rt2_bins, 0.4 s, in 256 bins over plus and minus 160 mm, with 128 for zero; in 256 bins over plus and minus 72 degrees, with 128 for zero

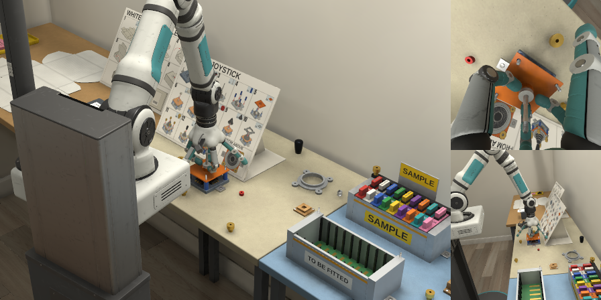R 482 91 854, -1 -1 -100, 50 87 -1, 32, tips 0 -25 132, 106 -34 135, 14 19 132, -14 19 132, -108 -35 133. Base. Camera -980 -1042 2034, 69 50 -52, 59 -81 0

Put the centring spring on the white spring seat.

0 128 127 129 128 128 128 205 128 129 128 130 127 126 128 128 128 129 127 128 127 127 127 128 128 128
